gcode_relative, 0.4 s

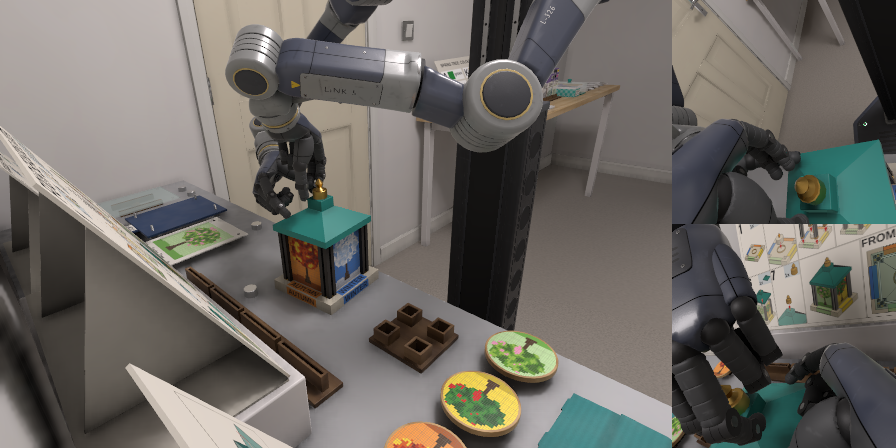R 384 -129 937, -10 88 -46, 99 11 0, 55, tips 15 -1 125, 15 94 125, 7 44 74, -10 41 66, -21 39 59. L 381 -110 971, 0 -1 -100, 87 50 -1, 40, tips 15 -19 125, 24 -75 125, 6 -74 125, -10 -40 66, -22 -39 59. Base. Camera 814 391 1204, -63 -65 -42, -69 72 -6

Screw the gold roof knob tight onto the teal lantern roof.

T1 G91 G1 X-0.9 Y1.4 Z-4.5 A-0.6 B-0.5 C-1.8 S54.9
T2 G91 G1 X1.4 Y6.9 Z-0.7 A0.6 B-0.3 C10.6 S29.8
T2 M100 (thumb) -0.4 -5.2 -0.3
T2 M100 (index) 0.0 2.0 0.0
T2 M100 (middle) 0.0 2.0 -0.5
